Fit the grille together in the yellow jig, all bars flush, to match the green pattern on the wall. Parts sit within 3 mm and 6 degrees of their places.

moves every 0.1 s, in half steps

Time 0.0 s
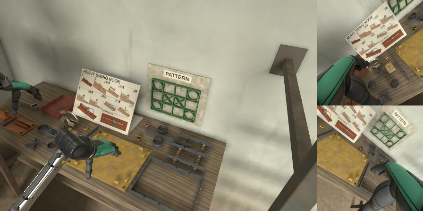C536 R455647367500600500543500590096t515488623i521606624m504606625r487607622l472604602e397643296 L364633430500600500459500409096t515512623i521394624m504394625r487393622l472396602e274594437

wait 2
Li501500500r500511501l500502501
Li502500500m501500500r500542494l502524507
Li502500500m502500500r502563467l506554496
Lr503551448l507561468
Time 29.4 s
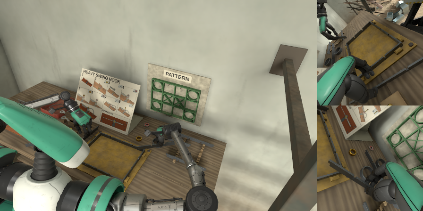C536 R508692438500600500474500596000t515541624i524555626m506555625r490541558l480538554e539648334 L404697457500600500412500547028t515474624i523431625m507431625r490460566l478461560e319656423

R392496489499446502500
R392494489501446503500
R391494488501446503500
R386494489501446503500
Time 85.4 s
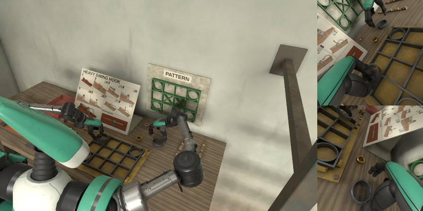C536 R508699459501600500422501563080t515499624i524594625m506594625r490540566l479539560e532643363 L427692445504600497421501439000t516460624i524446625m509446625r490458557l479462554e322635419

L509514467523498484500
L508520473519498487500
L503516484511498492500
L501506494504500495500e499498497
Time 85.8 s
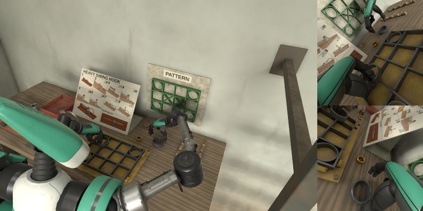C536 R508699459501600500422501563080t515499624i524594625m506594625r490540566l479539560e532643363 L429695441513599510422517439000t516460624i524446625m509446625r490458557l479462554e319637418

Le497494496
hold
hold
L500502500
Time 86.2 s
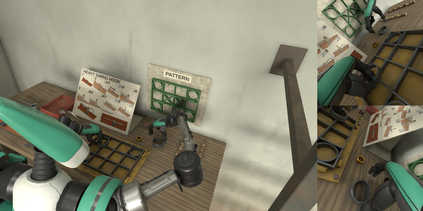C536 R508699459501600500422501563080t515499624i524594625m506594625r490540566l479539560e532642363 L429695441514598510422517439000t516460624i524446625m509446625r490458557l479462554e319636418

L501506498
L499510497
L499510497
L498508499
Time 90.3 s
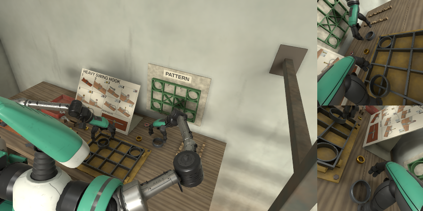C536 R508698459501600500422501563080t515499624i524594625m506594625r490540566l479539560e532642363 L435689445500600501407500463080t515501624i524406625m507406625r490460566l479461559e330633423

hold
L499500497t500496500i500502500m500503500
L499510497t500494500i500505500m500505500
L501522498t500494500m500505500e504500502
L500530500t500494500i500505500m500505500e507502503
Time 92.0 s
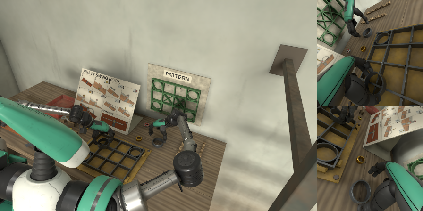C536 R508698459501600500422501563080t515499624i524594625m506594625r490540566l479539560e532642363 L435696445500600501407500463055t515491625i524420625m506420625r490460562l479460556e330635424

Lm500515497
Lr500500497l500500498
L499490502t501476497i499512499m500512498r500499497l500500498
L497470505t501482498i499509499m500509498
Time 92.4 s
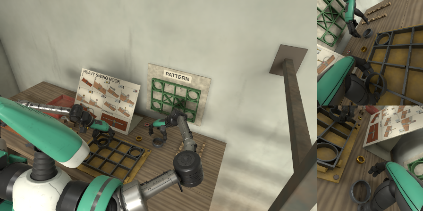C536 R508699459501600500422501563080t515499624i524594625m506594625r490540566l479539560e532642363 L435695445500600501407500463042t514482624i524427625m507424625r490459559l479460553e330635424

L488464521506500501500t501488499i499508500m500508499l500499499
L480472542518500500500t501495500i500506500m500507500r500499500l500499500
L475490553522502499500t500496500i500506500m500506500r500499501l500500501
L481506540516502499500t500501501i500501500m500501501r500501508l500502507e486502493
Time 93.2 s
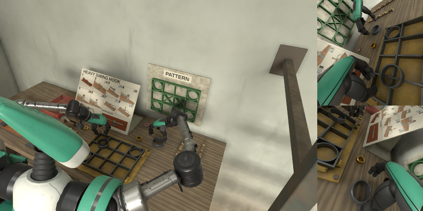C536 R508698459501600500422501563080t515499624i524594625m506594625r490540566l479539560e532643363 L431692455501599513407505464019t515471624i523437625m507437625r490460566l478461560e327634422

Lt500496500
Li500505500m500505500
Lt500497500i500506500m500505500
Lt500496500i500506500m500505500
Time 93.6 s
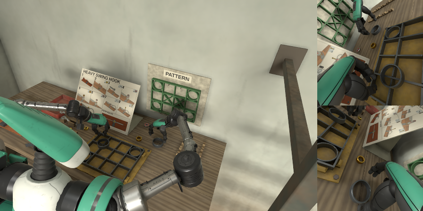C536 R508699459501600500422501563080t515499624i524594625m506594625r490540566l479539560e532643363 L431692455501599513407505464008t515467624i524444626m507443625r490460566l478461560e327634422

Li500506500m500505500
Lt500496500m500505500
Lt500502500i500493499m500494500
L503498495498500499500t500508500i500486500m500487500
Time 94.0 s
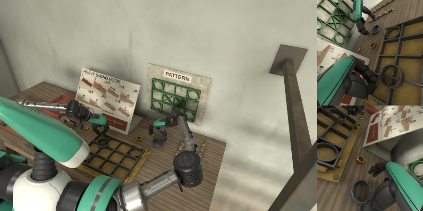C536 R508699459501600500422501563080t515499624i524594625m506594625r490540566l479539560e532643363 L431692455501599513407505464005t515465624i523445625m507444625r490460566l478461560e327634422

L504498486496500500500t500514500i500483500m500482500
L506498483496500500500t500517500i500481500m500482500
L507498486496500500500t500518500i500481500m500482500
L507498486496500500500t500518500i500481500m500482500
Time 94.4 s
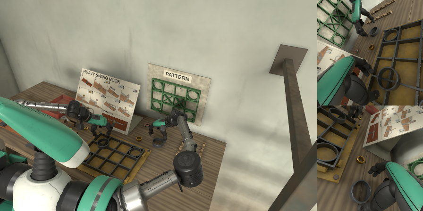C536 R508698459501600500422501563080t515499624i524594625m506594625r490540566l479539560e532643363 L432691452501600509407504464049t515485624i524421626m507421625r490460566l478461560e327634422

L505498485495500502500t500518500i500482500m500482500
L506498483493500501500t500513500
L507496486
L507498486496498500500
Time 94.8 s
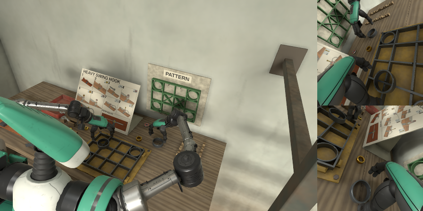C536 R508699459501600500422501563080t515499624i524594625m506594625r490540566l479539560e532643363 L434691449500600506407502463079t515500624i524406626m507406625r490460566l478461560e328634422

L505498485496500500500
L505498485494500499500
L507496486494500499500
L507496486496500500500
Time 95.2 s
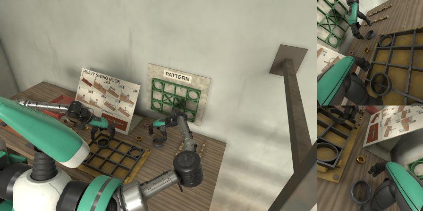C536 R508699459501600500422501563080t515499624i524594625m506594625r490540566l479539560e532643363 L435691446500600502407501463080t515501624i524406626m507406625r490460566l478461560e329634423

L507498486496500500500
hold
hold
hold
L499510497t500496500i500502500m500503500
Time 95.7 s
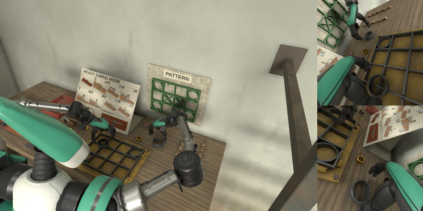C536 R508699459501600500422501563080t515499624i524594625m506594625r490540566l479539560e532643363 L436691444500600500407500463080t515501624i524406626m507406625r490460566l478461560e330633423

L499522497t500494500i500504500m500505500
L499532497e505502503
L500530500t500495500i500504500m500505500
L501522498t500495500i500504500m500505500
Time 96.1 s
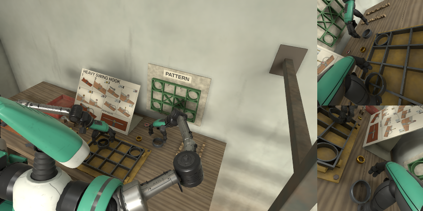C536 R508699459501600500422501563080t515499624i524594625m506594625r490540566l479539560e532643363 L436695444500600500407500463070t515495624i524410626m507410625r490460566l478461560e330634423

L501514498t500495500i500504500m500505500
Lt499500500i500504500m500505500
Li500504500m500505500
Lt500502500i500504500m500505500
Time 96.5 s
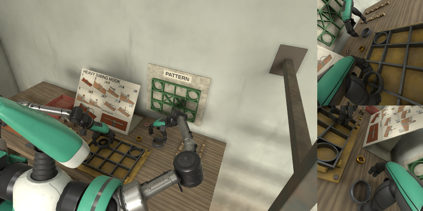C536 R508698459501600500422501563080t515499624i524594625m506594625r490540566l479539560e532643363 L436698444500600500407500463062t515493624i523416626m507417625r490460566l478461560e331635424

Li500504500m500499500
Li500505500
L498500499i500505500
Li500501500
Lt500489500i500504499m500506499r500500499l501499499
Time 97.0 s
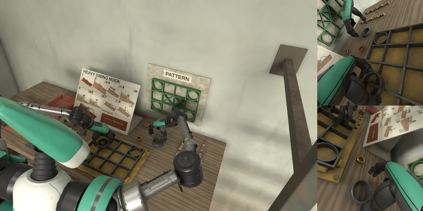C536 R508699459501600500422501563080t515499624i524594625m506594625r490540566l479539560e532643363 L436698444500600500407500463061t515494624i524421626m507416625r490460566l478461560e330635424

Lt501478498i499509498m499511498r500500497l501500497
Lt502470496i499513498m499514497l501500497
Lt502472496i499514498r500500497l501500497
L499486502t502471495i499516498m500514497r500500497l501500497
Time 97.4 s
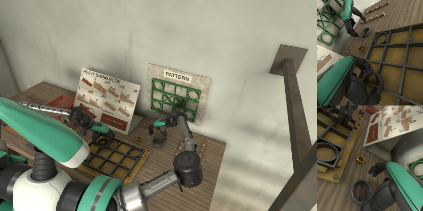C536 R508699459501600500422501563080t515499624i524594625m506594625r490540566l479539560e532643363 L436698444500600500407500463056t515491624i524421625m506419625r490460563l479461557e330635424

L497462505502500501500r500500497
L492454521508500502500r500500497l500500498
L482468542517500501500r500500497l500500498
L477494553522500501500
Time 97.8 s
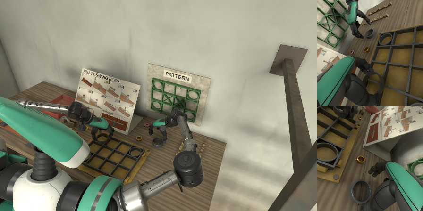C536 R508698459501600500422501563080t515499624i524594625m506594625r490540566l479539560e532643363 L434691448500600506407502463055t515490624i524421625m506419625r491460559l479461554e329634422

L479514550518500500500r500499498l500499498e486506496
L485520533e492506498
L493510514
Lr499499499l500499499
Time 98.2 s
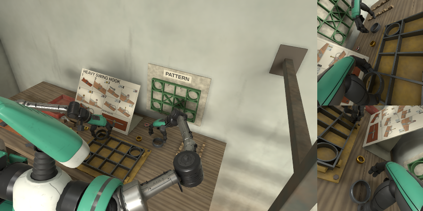C536 R508699459501600500422501563080t515499624i524594625m506594625r490540566l479539560e532643363 L431694456500599513407505463055t515490624i524421625m506419625r491459557l479460552e327635422

L501498498502500501500
hold
Lr500498499l500499499
R501502498t500504500i500496500m500497500
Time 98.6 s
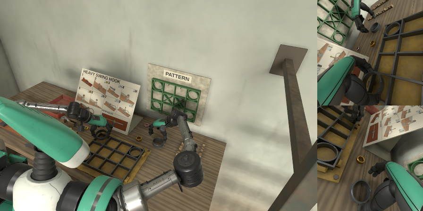C536 R508699459501600500422501563080t515499624i524594625m506594625r490540566l479539560e532643363 L431694456499599514407504463055t515490624i524421625m506419625r490459557l478459551e327635422

R500512496t500506500i500494500m500495500 L498504499
R502526492t500506500i500494500 L496508498
R501534494t500506500i500494500m500495500 L496512498
R502534496501498503500t500505500i500494500m500495500 L499510497
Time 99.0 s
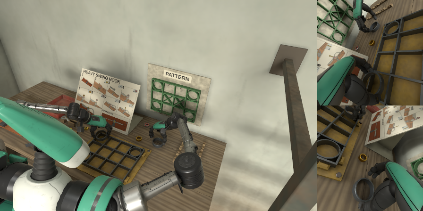C536 R508703458501600500422501563067t515506624i524587625m506589625r490540566l479539560e532644363 L430696456499599514407505463055t515490624i524421625m506419625r490457556l478458550e327635422

R501526498t500505500i500494500m500495500 L504508497
R501516498500500500500t500505500i500494500m500495500 L505504498498500499500
Rt500499500i500495500m500495500 L503502499
R498502499t500499500i499500500m500495500 L498502499498500495500
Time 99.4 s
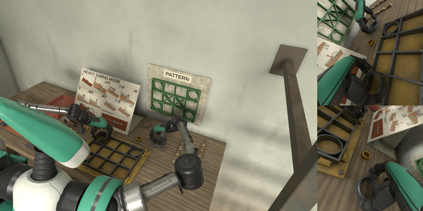C536 R508707458500600500422500563059t515509624i524582625m506584626r490540566l479539560e533646363 L431697455500599513407505463055t515490624i524421625m506419625r490457556l478458550e327636423

Rt500511500i499496500m500496499l500500499 L495504497497500492500
Rt501524498i499492500m500493499r500500497l500500497 L493504497495500491500
Rt502532495i499487499m500489497 L494502495
Rr500500497l501500497 L498502495
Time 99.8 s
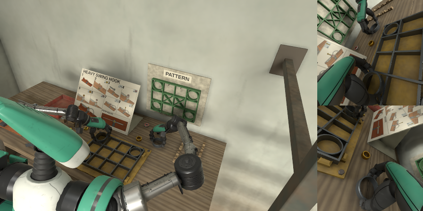C536 R508707458500600500422500563056t515511624i524582626m506582625r490540563l479539557e533646363 L430698455505599511407508463055t515490624i524421625m506419625r490457556l478458550e324638422

R500500500i499485498m500486497r500500497l501501497 L499504497495500502500
L499504502489500504500
Rr500500497l500500498 L502504505483500508500
Rr499500497l500500498 L504504506481500509500
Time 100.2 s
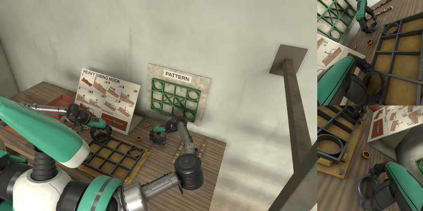C536 R508707458500600500422500563055t515511624i524581625m506582625r491540560l479540554e533646363 L430699455502600505407504463055t514490624i524421625m506419625r490457556l478458550e326639423

L505502504486500507500
hold
Ri498485498r500501498l500501499
hold
hold
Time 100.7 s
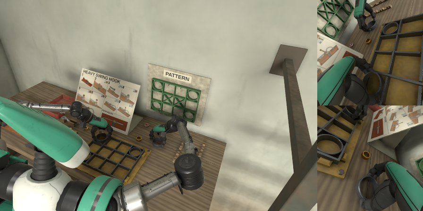C536 R508707458500600500422500563055t515511624i524581625m506582625r490541557l478541552e533646363 L430699455499600499407499463055t515490624i524421625m506419625r490457556l478458550e328639424

R495482496r500501499l500501499 Lt502485499i499508499m500507499
R492462489500498500500 Lt500499500i500501500m500501500
R485450480500496500500 L498496499t500501500i500499500m500499500
R479454470497492501500r500502499 L498490499t500501500i500498500m500498500
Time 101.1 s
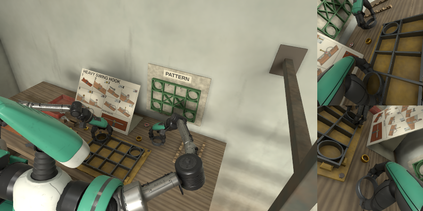C536 R507701456500600500421500562055t515511624i524581625m506582625r490542556l478542551e533644361 L430699456499600499407499463059t515492624i524420626m506418625r490457556l478458550e328639424

R467462458497490501500 L496466498500498500500t500501500i500498500m500498500e499484493
R458466447495486502500 L490440498500496500500t500502500i500497500m500497500e492474485
R452474438495484502500 L461424495500490500500t500505500i500492500m500493500r500501502l500501501
R448478436495482502500 L427428490500482500500t500503500m500495500r500502506l500502505
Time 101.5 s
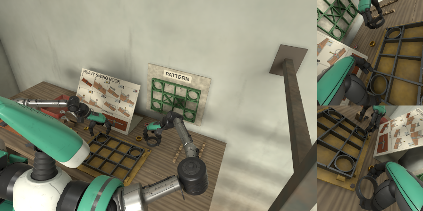C536 R500695448499600497417501556055t515511624i524581625m506582625r490543556l478542551e535642355 L429691455500600499408499461063t515494624i524417626m506415625r490457556l478458550e325635421

R446484432493480501500 L395448488500476500500r500502505l500502504
R444486432493480501500 L376470486500472500500r500503504l501501506e403524428
R444488432493480501500 L366490484499470502500r500502503
R446488432493478501500 L367496482499468502500r500501503l501500504
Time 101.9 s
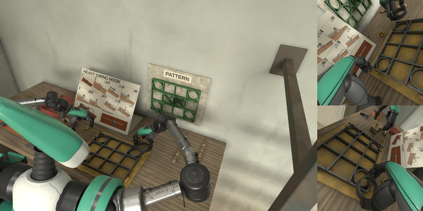C536 R488692433500600493410502542055t515511624i524581625m506582625r490543556l478542551e536642349 L404682452501600499417500444070t515496624i524411626m506411625r490461562l479461557e306640407

R446490431492478503500 L364502483501466503500i499500500l500500502
R446492432492480503500 L365500485501464503500t500499500
R446492432492482503500 L366500484499464502500r500499501
R447492433493482501500 L366502484499466502500r500499501
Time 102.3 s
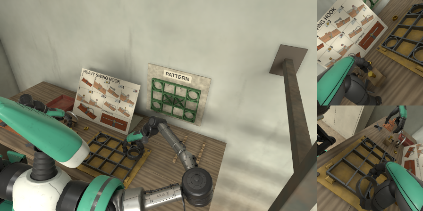C536 R477690419500599488404503529055t515511624i524581625m506582625r490543556l478542551e537642345 L378682449501600500433500425070t515496624i523411626m506411625r490461565l478461559e292657389

R452496438495484502500 L364506485501468503500r500499501
R456502444495486502500 L368514484501470503500r500500501
R463508452495488502500 L385530486499474502500
R470514461497490501500 L408548488498480504500
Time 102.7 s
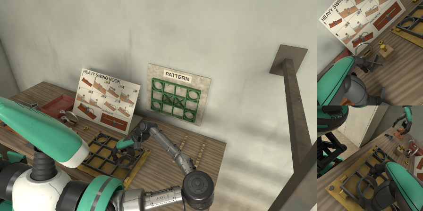C536 R468690408500599485402503520055t515511624i524581625m506582625r490543556l478542551e537642343 L355684446501600501448501414070t515496624i523411625m506411625r490460566l478461559e288674369

R478524472497494501500 L442560492498486504500
R484526482497496501500 L473560496499492502500
R492518489 L494540499
hold
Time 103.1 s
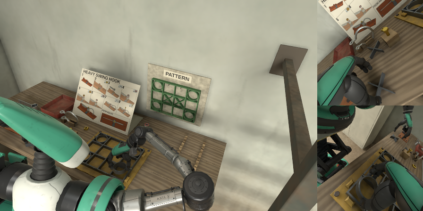C536 R464695403500599484401503515055t515511624i524581625m506582625r490543556l478542551e538643343 L345696445500600500456500410070t515495624i523411625m506411625r490460566l478461559e289679359

L500502500
hold
hold
R502504501499500497500 L499512497500498500500t500495500i500504500m500505500
R504510502 L497526496500496500500
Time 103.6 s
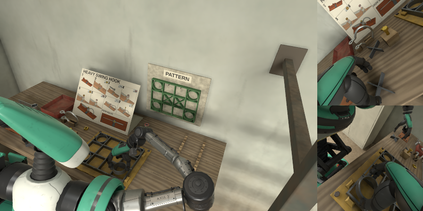C536 R464696403501599483401503516055t515511624i524581625m506582625r490543556l478542551e537643343 L344697445500600500457500410068t515495624i523412626m506412625r490460566l478461559e289679359

R504514500499500497500 L496536494t500495500i500504500m500505500
R500512500 L497534496t500495500i500504500m500505500
R496506500 L499526497t500495500i500505500m500505500
R495504502 L500516500t500496500m500505500
